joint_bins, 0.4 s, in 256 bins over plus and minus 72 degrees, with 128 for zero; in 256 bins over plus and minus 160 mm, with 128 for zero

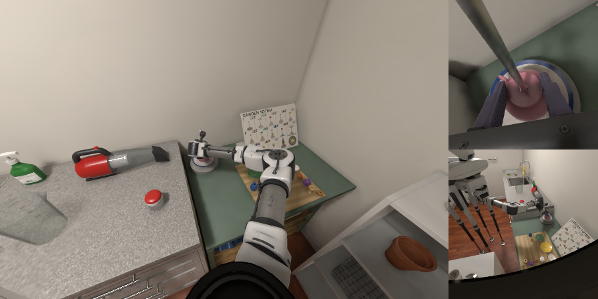R joints 16 90 -105 92 40 -60 -97, 873 299 112, 71 17 -68, 23 -97 0, 43. Torso joints 670. Base. Head 14 40. Camera 253 20 690, 74 18 -65, 23 -97 0

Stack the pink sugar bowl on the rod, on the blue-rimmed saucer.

127 126 127 127 125 129 129 77 128 128 128 128 128 128
